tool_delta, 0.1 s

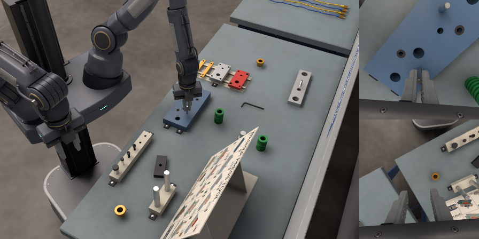R -308 816 635, 0 100 0, 77 0 64, 35. L 28 1099 1077, 1 100 -1, 98 -1 17, 7. Base. Camera 1165, 0 74 68, 100 0 0

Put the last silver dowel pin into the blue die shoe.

R500500500 L501499508501500500493 B500500500
